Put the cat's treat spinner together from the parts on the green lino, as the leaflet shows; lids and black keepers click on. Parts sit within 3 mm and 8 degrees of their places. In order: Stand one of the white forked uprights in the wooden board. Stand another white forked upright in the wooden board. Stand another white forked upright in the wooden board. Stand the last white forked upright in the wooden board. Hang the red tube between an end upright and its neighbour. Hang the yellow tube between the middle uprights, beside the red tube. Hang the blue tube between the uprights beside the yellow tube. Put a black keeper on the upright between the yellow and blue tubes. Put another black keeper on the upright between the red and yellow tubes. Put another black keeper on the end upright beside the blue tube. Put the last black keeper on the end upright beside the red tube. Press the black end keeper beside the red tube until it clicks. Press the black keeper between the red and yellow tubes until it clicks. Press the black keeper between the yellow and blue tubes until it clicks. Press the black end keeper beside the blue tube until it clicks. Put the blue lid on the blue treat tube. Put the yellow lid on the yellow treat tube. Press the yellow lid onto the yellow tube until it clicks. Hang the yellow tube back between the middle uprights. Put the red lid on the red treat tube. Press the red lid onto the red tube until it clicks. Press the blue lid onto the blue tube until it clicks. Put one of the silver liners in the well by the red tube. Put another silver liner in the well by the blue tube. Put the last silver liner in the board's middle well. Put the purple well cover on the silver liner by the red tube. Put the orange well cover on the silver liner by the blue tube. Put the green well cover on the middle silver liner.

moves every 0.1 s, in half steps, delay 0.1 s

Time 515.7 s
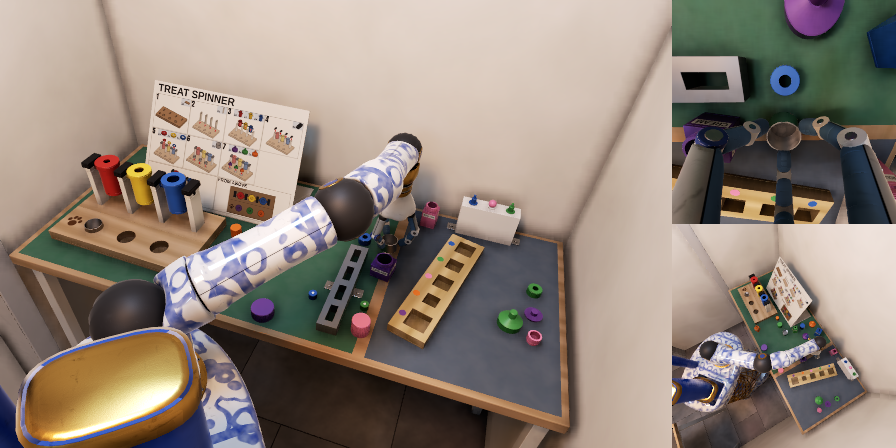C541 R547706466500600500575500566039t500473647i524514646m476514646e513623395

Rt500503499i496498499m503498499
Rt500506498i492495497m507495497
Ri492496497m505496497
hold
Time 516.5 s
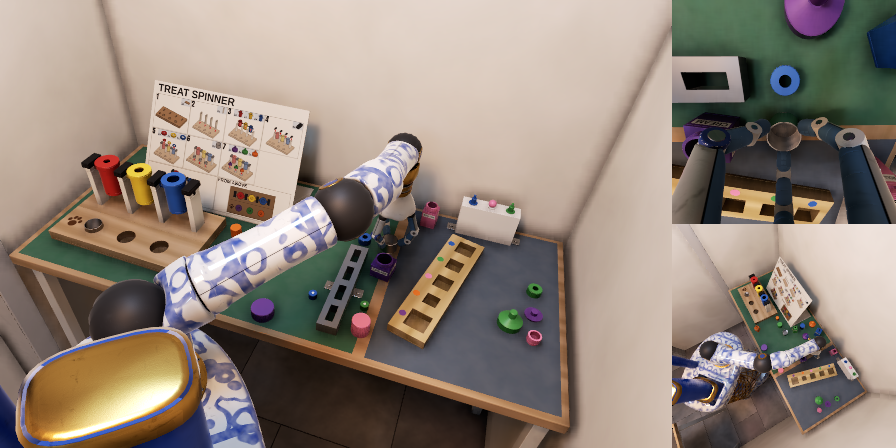C541 R547706466500600500575500566037t500474646i522513646m477513646e513623395

R500482500t500505498m507496497
R496460499t500506498i493495497
R485432495500498500500
R468414491
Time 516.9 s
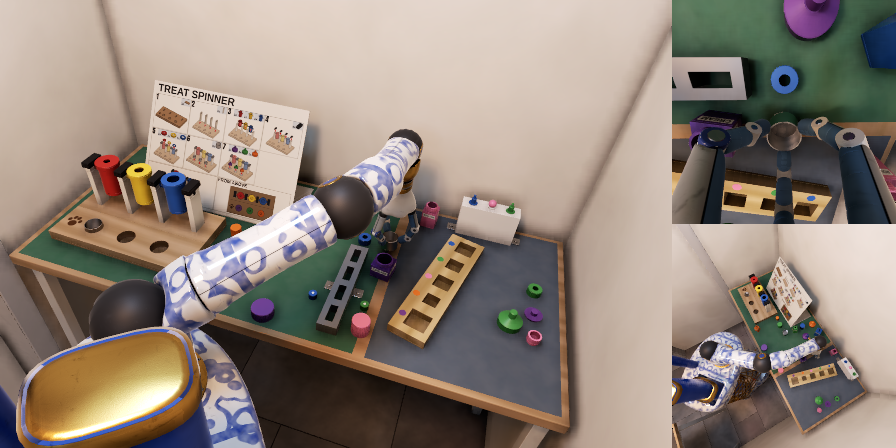C541 R547700466500600501575500566036t500474646i523513646m477513646e512619393

R436416483498494500500i492495497m507496497
R406434474498490500500t500507498i491495497m508495497
R385462470498488500500i491495496
R374486467498488502500
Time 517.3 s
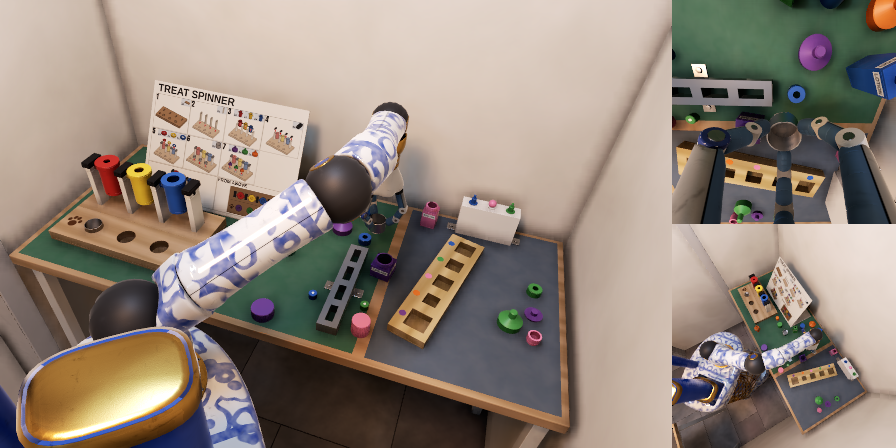C541 R533685462501600500571499570036t500474646i523513646m477513646e508603385

R370498466498488502500t500507497
R372500466500486502500
R372502466500486502500
R370502466499486504500
